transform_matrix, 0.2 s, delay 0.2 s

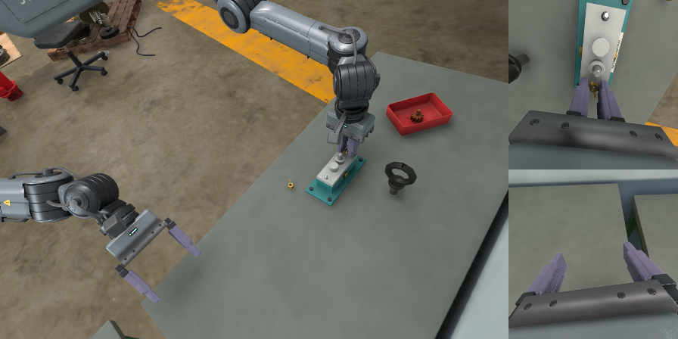R 523 -245 953, 78 0 -62, 10 -99 12, 94. L 602 238 875, 0 0 -100, -100 4 0, 19. Base. Camera 818 -193 1456, -51 34 -79, 73 65 -20
right matrix: 0.612 0.098 0.785 0.523 0.155 -0.988 0.002 -0.245 0.776 0.120 -0.620 0.953; gripper: 0.094
left matrix: -0.037 -0.999 0.004 0.602 -0.999 0.037 0.003 0.238 -0.003 -0.003 -1.000 0.875; gripper: 0.019
base: 0.000 0.000 0.000

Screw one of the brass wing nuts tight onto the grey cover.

right matrix: 0.612 0.098 0.785 0.524 0.155 -0.988 0.002 -0.244 0.776 0.120 -0.619 0.954
left matrix: -0.803 -0.595 0.005 0.602 -0.595 0.803 0.002 0.239 -0.005 -0.002 -1.000 0.876; gripper: 0.000
